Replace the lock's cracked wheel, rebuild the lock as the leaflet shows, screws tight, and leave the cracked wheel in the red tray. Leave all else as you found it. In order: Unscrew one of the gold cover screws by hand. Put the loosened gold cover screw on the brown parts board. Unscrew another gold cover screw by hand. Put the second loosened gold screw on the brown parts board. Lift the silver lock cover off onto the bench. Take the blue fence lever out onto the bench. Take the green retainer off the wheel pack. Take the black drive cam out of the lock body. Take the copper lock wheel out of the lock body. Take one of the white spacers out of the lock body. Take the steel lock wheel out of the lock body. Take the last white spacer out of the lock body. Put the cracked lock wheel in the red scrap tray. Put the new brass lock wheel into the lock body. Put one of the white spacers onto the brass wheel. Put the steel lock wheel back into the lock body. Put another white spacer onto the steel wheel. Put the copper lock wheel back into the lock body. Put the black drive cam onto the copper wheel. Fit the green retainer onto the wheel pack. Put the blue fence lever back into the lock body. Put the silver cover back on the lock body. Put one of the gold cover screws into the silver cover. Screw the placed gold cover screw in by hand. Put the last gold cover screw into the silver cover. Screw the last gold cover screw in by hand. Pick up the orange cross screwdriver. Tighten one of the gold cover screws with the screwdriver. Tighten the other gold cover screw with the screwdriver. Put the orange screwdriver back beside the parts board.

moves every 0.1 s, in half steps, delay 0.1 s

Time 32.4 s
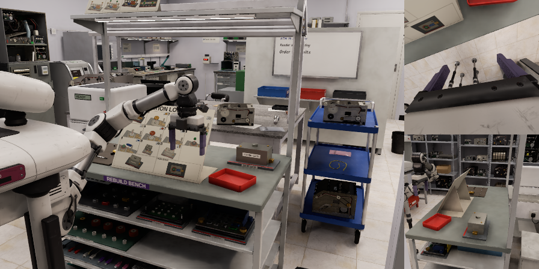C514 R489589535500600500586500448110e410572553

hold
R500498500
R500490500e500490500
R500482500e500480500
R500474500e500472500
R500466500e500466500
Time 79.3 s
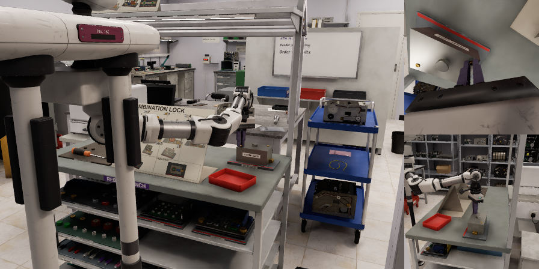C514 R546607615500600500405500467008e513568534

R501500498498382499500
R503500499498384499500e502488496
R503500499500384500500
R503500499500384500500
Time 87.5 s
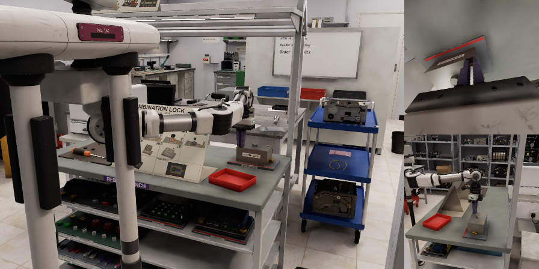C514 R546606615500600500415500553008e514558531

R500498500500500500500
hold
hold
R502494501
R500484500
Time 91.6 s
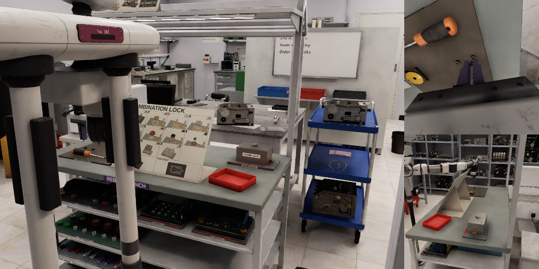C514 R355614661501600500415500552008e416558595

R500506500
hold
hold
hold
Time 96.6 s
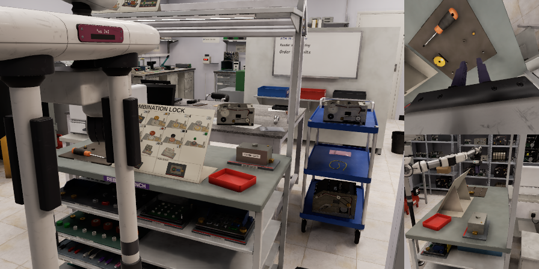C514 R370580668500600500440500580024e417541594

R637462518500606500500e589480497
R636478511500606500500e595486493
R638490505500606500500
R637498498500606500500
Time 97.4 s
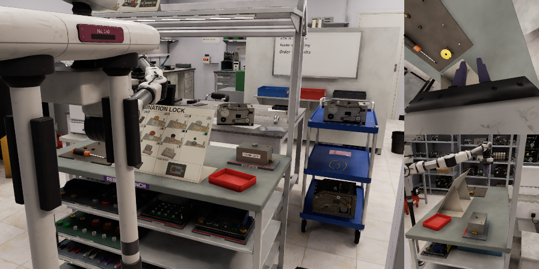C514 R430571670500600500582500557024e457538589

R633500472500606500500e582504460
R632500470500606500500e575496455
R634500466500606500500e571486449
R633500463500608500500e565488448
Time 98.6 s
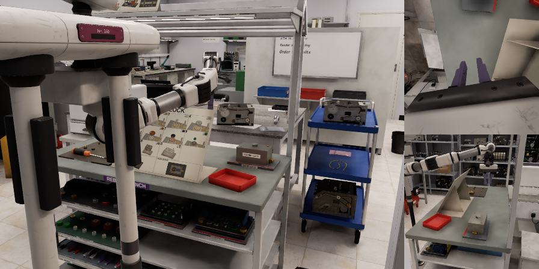C514 R516572643500600500474500403024e498537558

R624558440501606498500e533526460
R620570438501606498500e531534466
R611574443500598500500e520536476
R596574449500584500500e514534484
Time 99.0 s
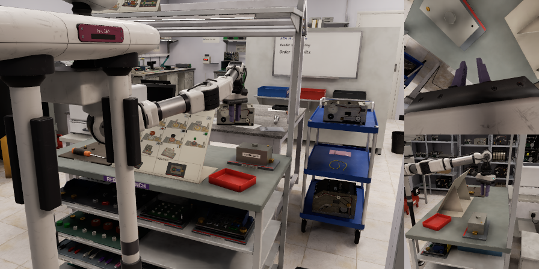C514 R543584630500600500412500453024e505543550

R567562464501560498500
R540548479501536498500
R519528491501516498500
R505514498
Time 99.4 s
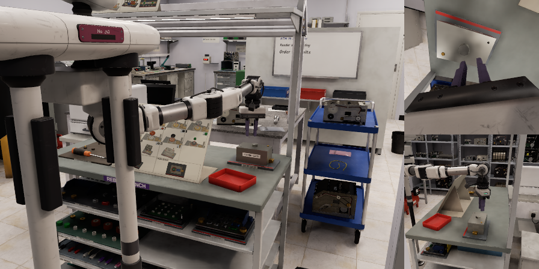C514 R558597621499600500400499499024e507549548

hold
hold
R500500500
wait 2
B501494500
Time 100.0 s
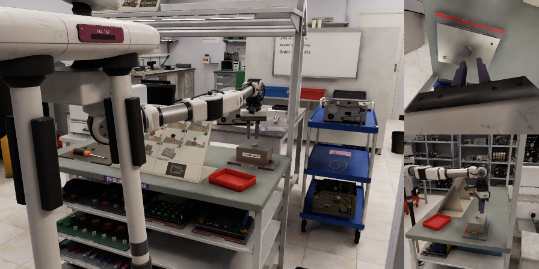C514 R559599621500600500400500501024e508550547

B503485500
B505476500
B507471500
B507470500
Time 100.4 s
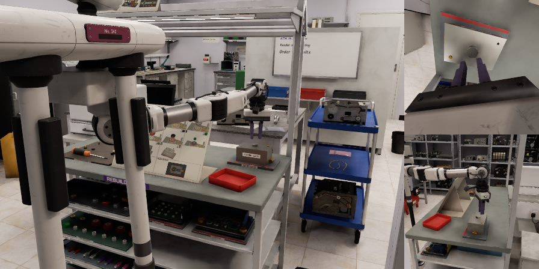C514 R565599619500600500400500500024e513550546

B506473500
B504480500
B502491500
hold
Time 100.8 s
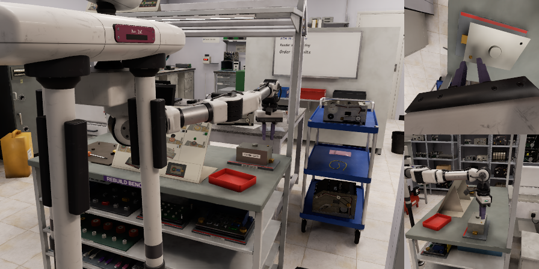C514 R577599617500600500400500500024e525550544

hold
R503514499500524500495 B500499500
R509528495500544500500
R506534496500534500500
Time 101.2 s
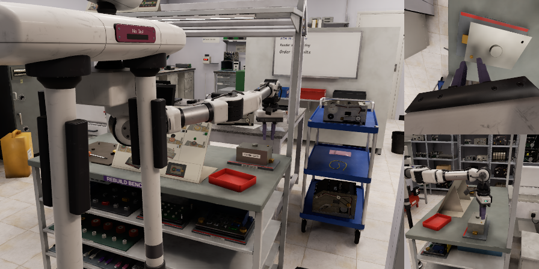C514 R577600617500600500400500507024e525551544

R501528498498516499500
R499516502498506499500
R500508500500502500481
hold
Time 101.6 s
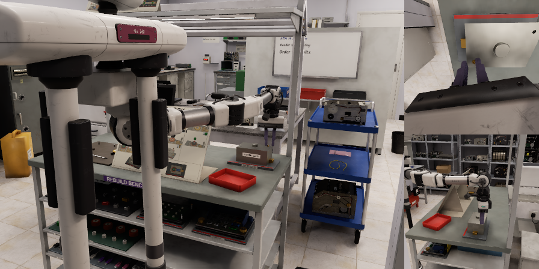C514 R578606616500600499403500524019e526554544

R503504499
hold
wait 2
R500496500
R500490500501498498524
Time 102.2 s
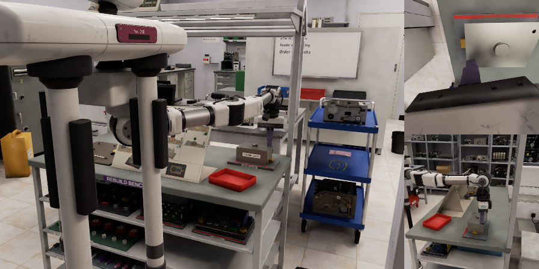C514 R578606616500600500403500524000e526554543

R497480501501492498500
R493474501500486500500
R493476501500482500500
R494484499500482500500
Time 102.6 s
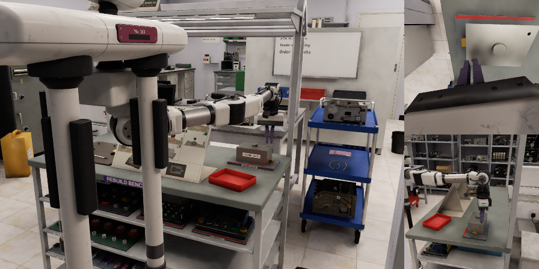C514 R577602616500600500402500519015e526552542

R496492498
hold
hold
hold
hold
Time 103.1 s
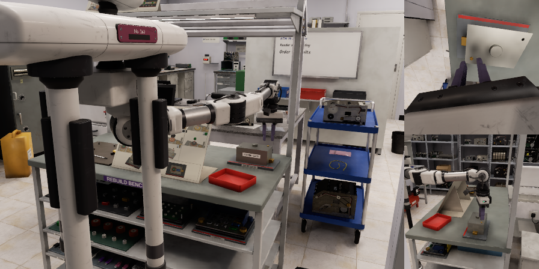C514 R576600616500600500401500511024e527552542

R501512503500510500495
R501524503500520500500
R501528503500516500500
R502526501500508500500e501506503
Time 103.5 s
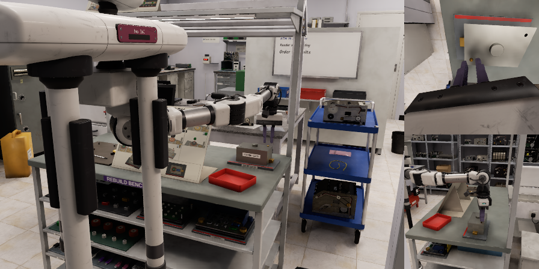C514 R576603617500600500402500520019e527553542

R500516500
R500506500500500500481
hold
hold
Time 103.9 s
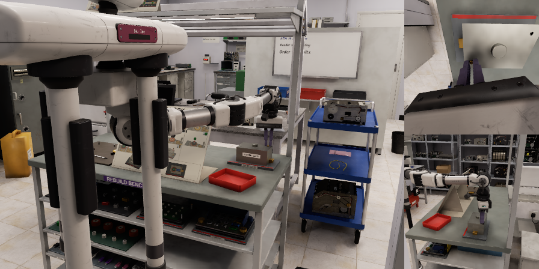C514 R577606617500600500402500522008e527554542

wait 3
R500502500500452500500
R500502500499402502500
R501502498499384502500
R501502498500384500500e503496497
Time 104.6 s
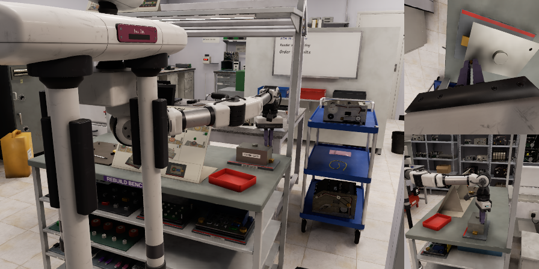C514 R576606617500600500401500486008e526554542

R503502499500384500500
R503502499498384499500
R504502500498384499500e498498504
R504502502500382500500
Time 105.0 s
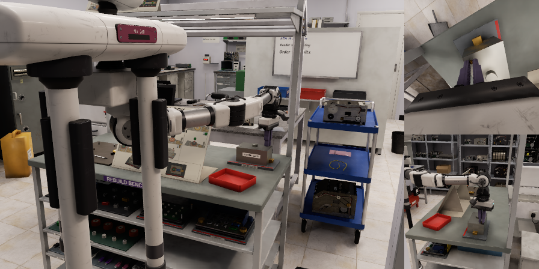C514 R576606617500600500448500414008e527554542

R504502502500382500500
R505502502500384500500e497496501
R505502502501384498500
R505502504501382498500
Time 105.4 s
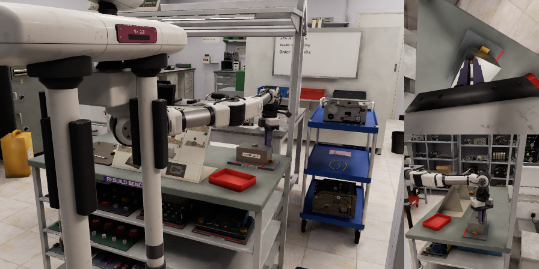C514 R576606616499600499533500406008e527554542

R505502504500382500500
R504502506500384500500e497496503
R504502506503384499500
R502502505503382499500
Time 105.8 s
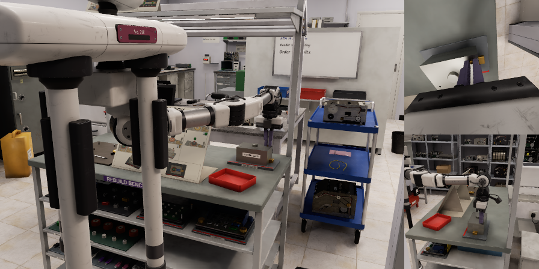C514 R576606616499600499594500466008e526554543

R501502507502382501500e498498499
R501502507500384500500
R499502506500384500500
R499502506502382501500e501500498
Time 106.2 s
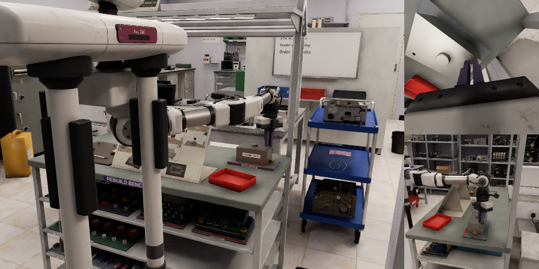C514 R577606616500600499586501551008e527554542

R498502505502382501500
R498504505500382500500
R498504504499382502500e497498501
R497504503499382502500
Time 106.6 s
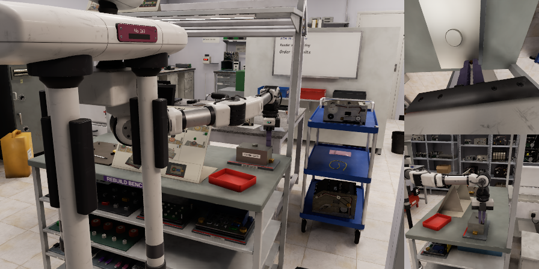C514 R577606616501600500514500599008e527554542

R497504503499384502500
R497504503499392502510
R497504501499432502508
R497504501500484500500
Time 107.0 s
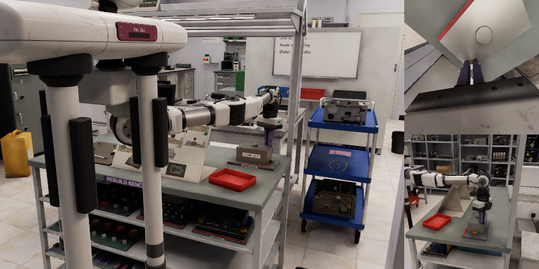C514 R577606617500600500434500575008e527554542

R497504501500546500500e499494497
R497504501502594501500
R500500500502614501500
R500498500500616500500
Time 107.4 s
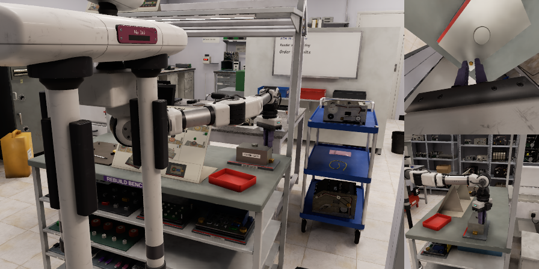C514 R576607617500600500455500589016e527554542

R500500500500616500500e498494504
R500500500501616498500
R500500500501618498500
R500500500502618501500
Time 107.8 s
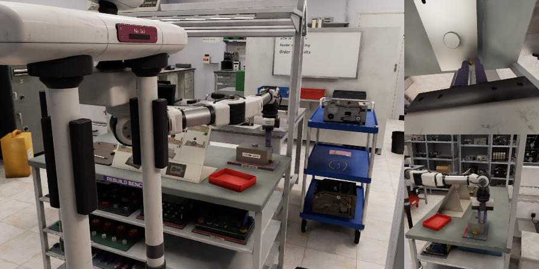C514 R577606617500600500541500591016e527553542

R500500500502616501500e501498503
R500500500500616500500
R500500500501616498500
R500502500500616500500
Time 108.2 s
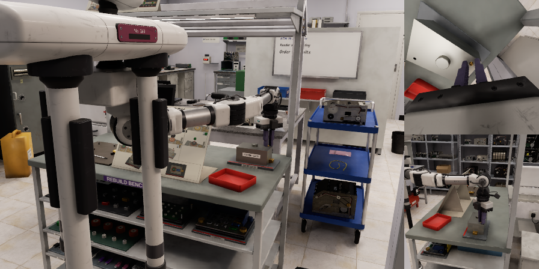C514 R577606617500600500597500526016e527554542

R500500500500618500500e497496501
R500500500500618500500
R501498498501616498500
R500500500503616499500e503500497
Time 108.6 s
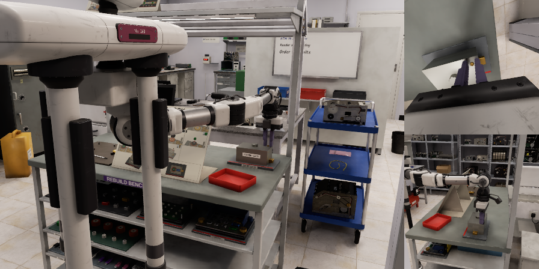C514 R577606617500600500581500441016e526554543

R500500500502616501500
R500500500500616500500
R499500502500616500500e497498501
R500502500501618498500
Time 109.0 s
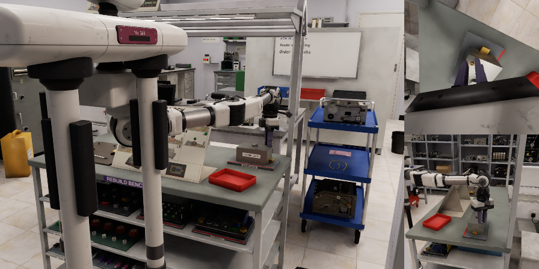C514 R577606617500600500506500400016e526554543

R501500498501618498500
R500500500500616500500e498500499
R500500500502616501500
R500500500501616498500
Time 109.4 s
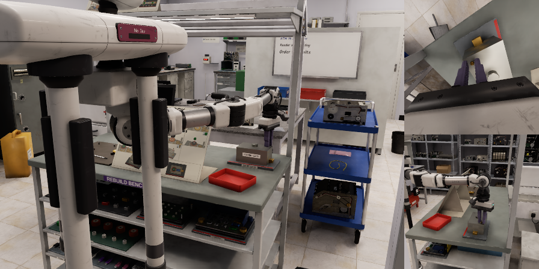C514 R577607617500600500427500432016e526554543

R500504500501616498500
R499498502501608498484
R500498500500568500500
R500500500500526500500
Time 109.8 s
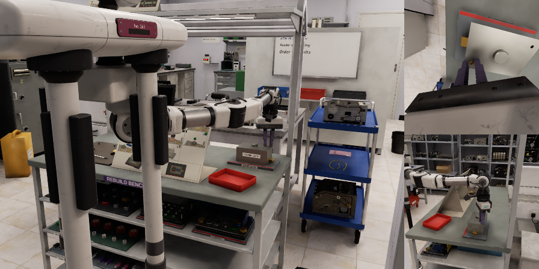C514 R577607617500600500401500511016e527556542

hold
R500500500
hold
hold
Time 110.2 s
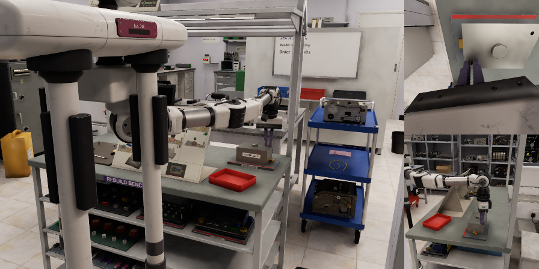C514 R577607617500600500403500522007e526556543

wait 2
R500500500500450500500
R500500500500402500500
R500500500499386502500
R500500500499384502500e501492503
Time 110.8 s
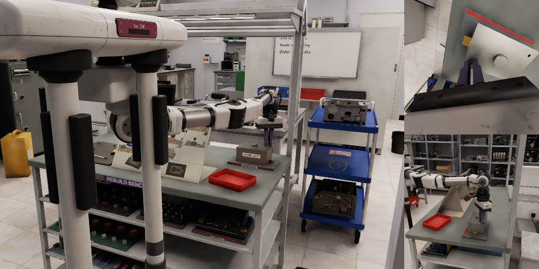C514 R576606617500600500403500476007e527556542

R502500501500382500500
R502500501500382500500
R502500501500384500500
R504500502500384500500e502494501
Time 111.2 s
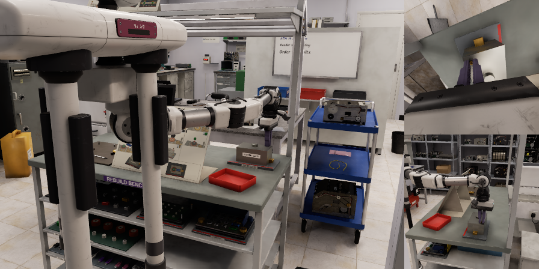C514 R576606617500600500458500409007e527556542

R504500502500382500500
R504500502500382500500
R503500503500384500500e500496500
R503500503501384498500
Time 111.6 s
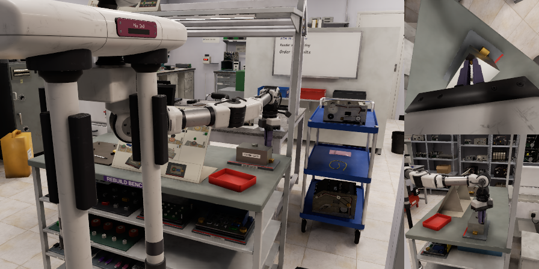C514 R576606616499600500544500410007e527555542

R503500503501382498500
R503500503500382500500
R502500505500384500500
R502500505500384500500
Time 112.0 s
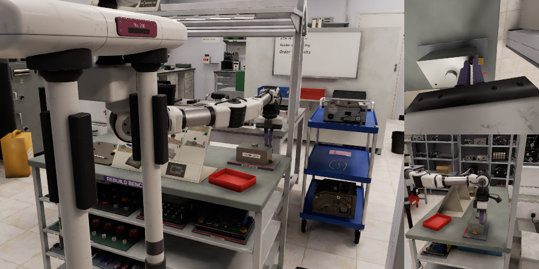C514 R576606616500600499597500477007e527555542

R502500505502382501500
R500500504502382501500
R499500506500382500500
R499500506500382500500
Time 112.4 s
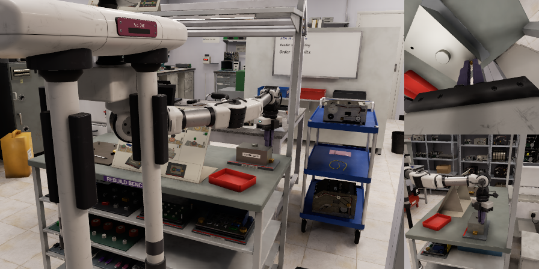C514 R577606616500600499579500561007e527556542

R498500504502384501500
R498500504502384501500
R498500504499382502500
R498500504499382502500
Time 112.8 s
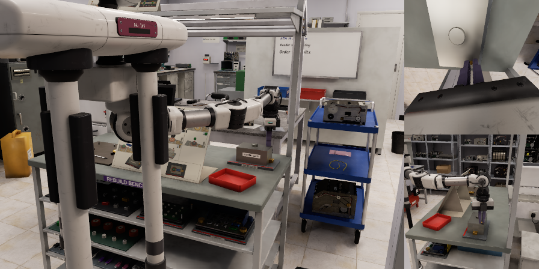C514 R577606616500600500503500600007e527556542

R497502503500382500500
R497502501500390500510
R497502501499432502509
R497502501499486502500
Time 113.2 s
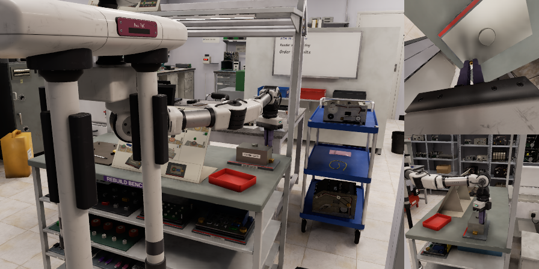C514 R577606617501600500429500571007e527557542

R497502501500546500500
R500500500500592500500
R503498499502614501500
R500500500503618499500
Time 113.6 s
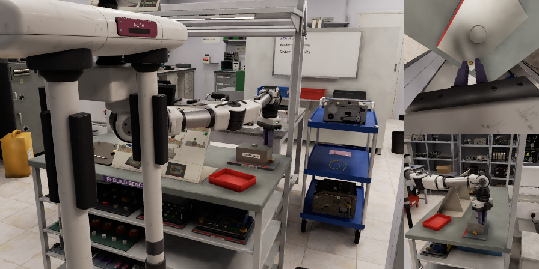C514 R577606617500600500465500594016e526557543

R500502500500616500500
R500500500500616500500
R500500500500616500500e505468494
R500500500500616500500
